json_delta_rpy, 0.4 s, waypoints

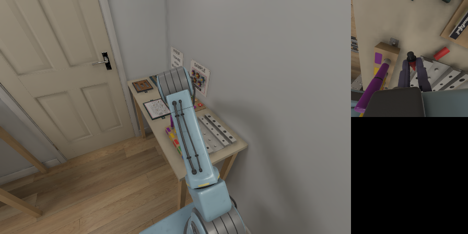R 626 -165 59, 7 3 -100, 55 -83 1, 13. Camera 15 147 664, 67 -34 -66, -45 -89 0

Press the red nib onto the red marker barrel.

{"arm": {"position": {"x": -48.0, "y": 13.3, "z": 84.1}, "rotation": {"roll": -15.2, "pitch": 21.6, "yaw": 6.7}, "grip": 0.11}}
